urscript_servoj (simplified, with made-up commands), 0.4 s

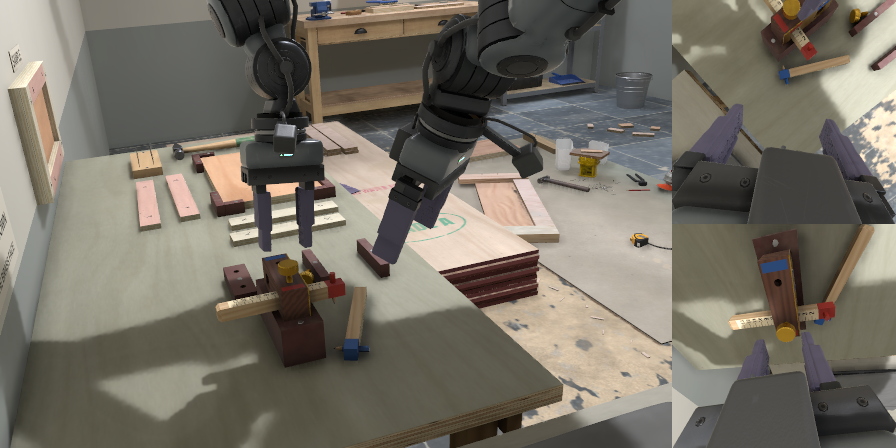R joints 72 -5 -127 89 -44 -23 -92, 309 87 156, 9 18 -98, -100 -3 -9, 41. L joints 25 70 -99 130 -1 -45 49, 189 201 190, 25 -27 -93, -73 -68 0, 94. Torso joints 699. Base. Camera 445 822 482, -25 -89 -38, -96 29 -6
right: servoj([1.2521, -0.0865, -2.2109, 1.5560, -0.7685, -0.4040, -1.5979])
right: rq_move(143)
left: servoj([0.4285, 1.2179, -1.7254, 2.2742, -0.0145, -0.7830, 0.8529])
left: rq_move(0)
set_torso([0.699])
set_base([0.000, 0.000, 0.0000])

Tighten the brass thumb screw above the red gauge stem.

right: servoj([1.1826, -0.1803, -2.1264, 1.3559, -0.9927, -0.2890, -2.2606])
left: servoj([0.4276, 1.2155, -1.7259, 2.2703, -0.0126, -0.7810, 0.8517])
set_torso([0.701])
set_base([0.000, 0.000, -0.0001])
